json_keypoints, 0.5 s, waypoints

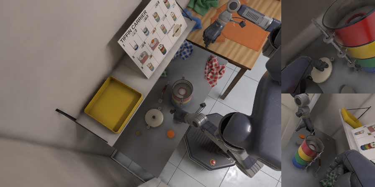R 375 -281 372, 3 13 -99, 25 96 14, 24, tips 15 20 124, 15 74 125, 6 44 74, -10 40 66, -22 39 60. L 317 132 135, 0 0 -100, -100 0 0, 96, tips 15 12 123, 24 -106 124, 6 -106 125, -10 -40 66, -21 -39 59. Base. Camera 207 446 1484, 29 -21 -93, -82 -55 -13
{"right": {"points": [371.2, -297.6, 491.1, 369.5, -302.7, 369.2, 380.9, -260.2, 375.4], "thumb": [15.1, 19.5, 124.1], "index": [15.3, 74.2, 124.9], "middle": [6.1, 43.7, 74.3], "ring": [-10.2, 39.9, 65.8], "little": [-21.7, 38.6, 59.8]}, "left": {"points": [316.8, 132.5, 254.7, 259.0, 132.6, 134.7, 375.0, 132.3, 134.8], "thumb": [14.9, 12.0, 122.9], "index": [23.6, -106.0, 124.2], "middle": [6.4, -106.4, 125.1], "ring": [-10.1, -40.4, 65.8], "little": [-21.0, -38.6, 59.1]}, "base": [0.0, 0.0, 0.000]}

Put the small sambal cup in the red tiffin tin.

{"right": {"points": [371.0, -297.7, 491.2, 369.4, -303.0, 369.2, 380.8, -260.2, 375.4], "thumb": [15.3, 20.1, 124.2], "index": [15.2, 73.4, 124.9], "middle": [6.1, 43.8, 74.2], "ring": [-10.3, 39.8, 65.7], "little": [-21.4, 38.6, 59.9]}, "left": {"points": [317.6, 132.1, 215.8, 272.6, 132.1, 95.8, 363.0, 131.8, 95.9], "thumb": [15.0, -4.8, 124.1], "index": [23.5, -90.0, 125.4], "middle": [6.4, -93.3, 125.1], "ring": [-10.2, -40.3, 65.6], "little": [-20.6, -38.6, 59.1]}, "base": [0.0, -0.1, 0.000]}
